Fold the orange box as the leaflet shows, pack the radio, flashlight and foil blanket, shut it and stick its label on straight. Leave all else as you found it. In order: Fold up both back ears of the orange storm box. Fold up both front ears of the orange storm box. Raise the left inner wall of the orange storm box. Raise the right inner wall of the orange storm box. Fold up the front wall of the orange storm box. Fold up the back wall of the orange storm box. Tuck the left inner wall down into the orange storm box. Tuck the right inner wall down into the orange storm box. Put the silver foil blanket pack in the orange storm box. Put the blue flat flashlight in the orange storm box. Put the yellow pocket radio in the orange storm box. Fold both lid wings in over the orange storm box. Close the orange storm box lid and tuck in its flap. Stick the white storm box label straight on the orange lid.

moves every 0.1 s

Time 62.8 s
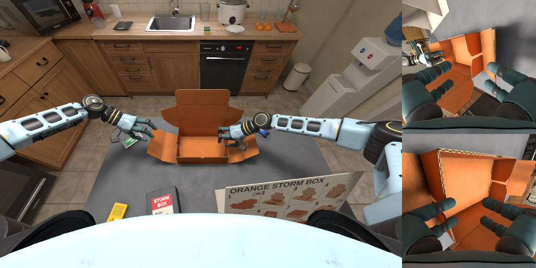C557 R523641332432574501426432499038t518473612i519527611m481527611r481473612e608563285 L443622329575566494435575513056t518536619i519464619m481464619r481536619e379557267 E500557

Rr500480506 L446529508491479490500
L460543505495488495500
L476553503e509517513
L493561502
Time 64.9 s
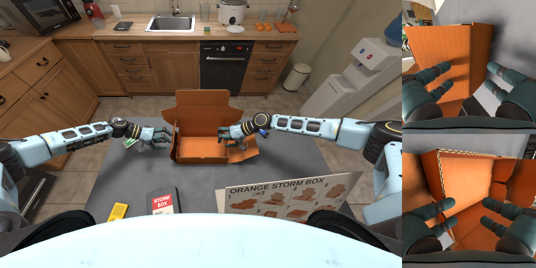C557 R523642332433574501426433499039t519472612i519527611m481527611r481472612e608563285 L462640331583555502445583500057t518536619i519464618m481464619r481537619e386568274 E500557

L547506501499500503500
Rr500484504 L534505501499500515500
Rt500493502 L515504501499500527500t500492494i500508494m500508494r500492494
L496507502500500533500e513453530
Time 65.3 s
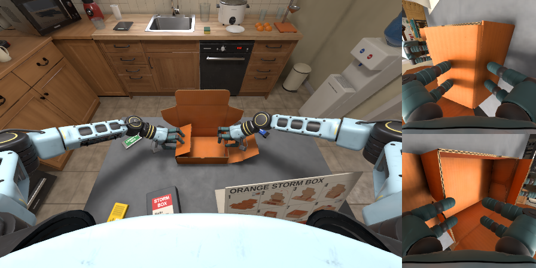C557 R523642332433574501426433499038t519472612i519527611m481527611r481472612e607563285 L474642330576565500435576499054t519535618i519465618m481464618r481535618e390566282 E500557

L488512502500500536500r500493494e521452533
L491516502500500536500t500496497i500505496m500505496r500496496e533458537
L497519502499500537500t500497497i500504497m500504497r500497497e542471537
Rt500492503 L500521503499500537500i500503497m500503497r500498497e548484535
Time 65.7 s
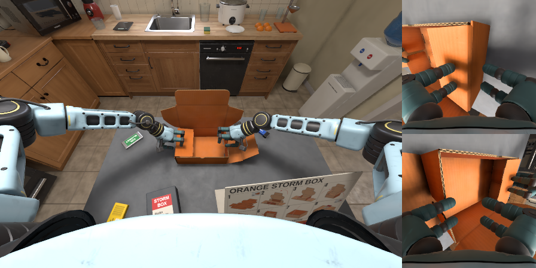C557 R523642332432574501426432499038t519473612i519527611m481527611r481473612e607563285 L471647330544590500410544499039t518527612i519472612m481472612r481528612e399552293 E500557

L501520503500500537500t500498498i500499501m500499501r500498498e547497529
L500519503500499535500t500497499r500497498e546508524
Rr500483505 L500517502500499527500t500496499r500497499e536514516
L500515502500499517500i500499501m500499501r500496499e523513509
